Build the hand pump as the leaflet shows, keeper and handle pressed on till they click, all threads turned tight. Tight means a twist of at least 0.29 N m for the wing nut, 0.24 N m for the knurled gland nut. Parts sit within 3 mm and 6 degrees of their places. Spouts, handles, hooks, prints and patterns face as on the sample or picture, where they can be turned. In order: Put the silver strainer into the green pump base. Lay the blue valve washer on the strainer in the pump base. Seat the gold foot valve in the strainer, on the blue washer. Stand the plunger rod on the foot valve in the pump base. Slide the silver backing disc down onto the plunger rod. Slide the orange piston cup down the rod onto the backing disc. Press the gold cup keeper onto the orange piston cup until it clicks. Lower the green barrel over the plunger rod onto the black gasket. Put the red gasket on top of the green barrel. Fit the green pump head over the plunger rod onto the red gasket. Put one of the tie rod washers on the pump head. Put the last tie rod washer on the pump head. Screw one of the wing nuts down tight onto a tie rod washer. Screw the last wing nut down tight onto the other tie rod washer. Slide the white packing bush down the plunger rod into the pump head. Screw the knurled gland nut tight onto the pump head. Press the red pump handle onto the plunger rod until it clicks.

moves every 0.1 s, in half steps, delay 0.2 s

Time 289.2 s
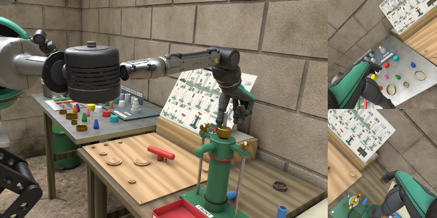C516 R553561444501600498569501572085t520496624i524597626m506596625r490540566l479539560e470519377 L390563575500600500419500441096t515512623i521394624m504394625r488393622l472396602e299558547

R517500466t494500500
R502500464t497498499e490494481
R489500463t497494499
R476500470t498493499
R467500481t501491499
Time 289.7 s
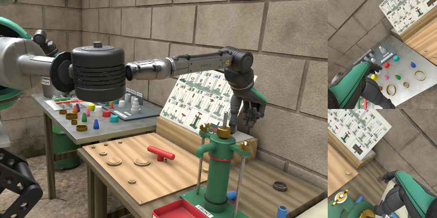C516 R559561439501600498569500572078t515503625i524597626m506596625r490540566l479539560e471518379 L390563575500600500419499441096t515512623i521394624m504394625r488393622l472396602e299558547

R463500497t503492499
R464498509t505494499
R477498512t506497499
R490500510t505500500
Rt503502500
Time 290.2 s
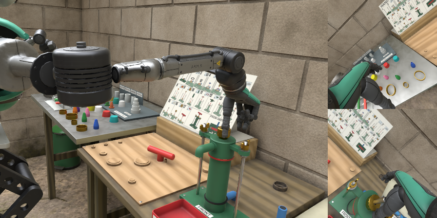C516 R552561434501600499569500572088t511493624i524597626m506596625r490540566l479539560e466519370 L390563575500600500419500441096t515512623i521394624m504394625r488393622l472396602e299558547

Rt502503501
Rt502504501
R496498511t502505501
R491498527
R495498536t501506502
